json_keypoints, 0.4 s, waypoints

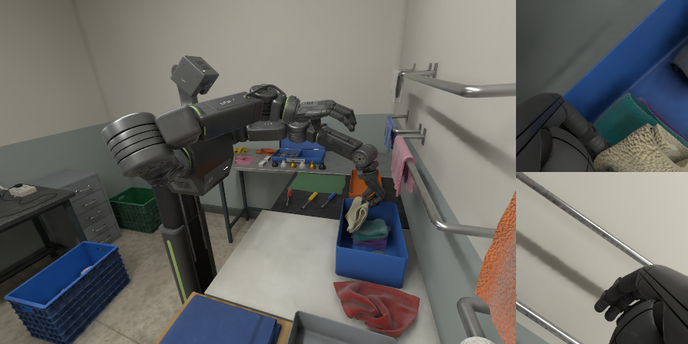R 574 -120 1303, 58 18 -80, 81 -1 59, 44, tips 13 11 105, 18 68 106, 3 67 105, -11 68 102, -23 70 92. L 663 160 946, -38 0 -93, -93 0 38, 5, tips 11 -23 105, 17 -41 105, 4 -41 106, -11 -40 103, -23 -40 91. Base. Camera 618 -715 1447, -38 84 -38, 92 38 -9
{"right": {"points": [504.9, -140.7, 1398.3, 548.3, -119.3, 1283.9, 600.2, -119.7, 1321.4], "thumb": [12.7, 10.8, 104.6], "index": [17.9, 67.7, 105.7], "middle": [3.2, 67.3, 105.0], "ring": [-10.8, 67.8, 102.2], "little": [-23.4, 70.1, 92.0]}, "left": {"points": [708.7, 160.7, 1057.4, 651.5, 160.2, 951.2, 674.8, 160.2, 941.6], "thumb": [10.8, -23.1, 105.2], "index": [16.9, -40.6, 104.9], "middle": [4.2, -41.2, 105.9], "ring": [-10.5, -39.9, 102.6], "little": [-23.1, -40.1, 91.3]}, "base": [0.0, 0.0, 0.000]}

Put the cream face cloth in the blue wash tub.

{"right": {"points": [504.7, -141.3, 1398.0, 547.9, -119.8, 1283.5, 600.1, -120.3, 1321.2], "thumb": [12.8, 10.3, 103.9], "index": [17.8, 67.6, 105.7], "middle": [3.2, 67.5, 105.1], "ring": [-10.7, 67.7, 102.2], "little": [-23.5, 70.2, 91.9]}, "left": {"points": [730.5, 157.6, 1046.5, 687.0, 157.7, 934.3, 706.1, 157.7, 928.6], "thumb": [14.6, -47.0, 97.0], "index": [16.3, -29.3, 100.2], "middle": [4.2, -34.0, 102.1], "ring": [-10.6, -38.6, 101.8], "little": [-23.1, -40.5, 91.8]}, "base": [0.2, 0.0, -0.001]}
